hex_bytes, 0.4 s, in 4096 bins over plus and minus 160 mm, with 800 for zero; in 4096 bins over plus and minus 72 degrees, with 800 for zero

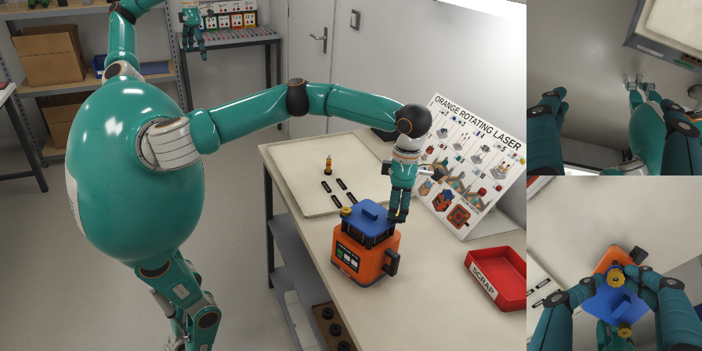R 294 589 719, 0 100 -1, -26 -1 -97, 28, tips 0 -23 146, 12 22 147, -12 22 147. L -251 382 1379, 0 100 0, 51 0 -86, 126, tips 0 75 145, 12 -74 147, -12 -74 147. Base. Camera 772, -2 55 83, 100 3 0

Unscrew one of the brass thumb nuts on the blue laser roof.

81180A80A7FE7F9D46C84800800800800800800800800800800800800800800800000800800800800800800800800800800800800
